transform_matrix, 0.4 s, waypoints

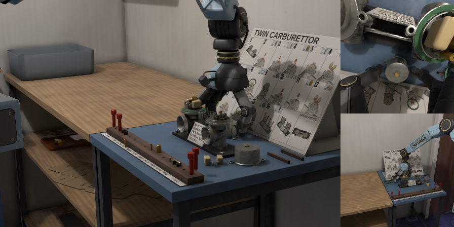R 851 118 826, 0 -1 -100, 0 100 -1, 67, tips 0 -46 172, 30 124 157, 0 44 174, -30 124 157. Base. Camera -172 -953 1232, 59 77 -24, 79 -62 -3
matrix: -1.000 0.002 -0.002 0.851 0.002 1.000 -0.008 0.118 0.002 -0.008 -1.000 0.826; gripper: 0.067; thumb: 0.000 -0.046 0.172; index: 0.030 0.124 0.157; middle: 0.000 0.044 0.174; ring: -0.030 0.124 0.157
base: 0.000 0.000 0.000

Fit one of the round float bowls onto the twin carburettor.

matrix: -1.000 0.001 0.000 0.851 0.001 1.000 -0.008 0.119 0.000 -0.008 -1.000 0.826; gripper: 0.056; thumb: 0.000 -0.041 0.164; middle: 0.000 0.039 0.166; ring: -0.030 0.125 0.157
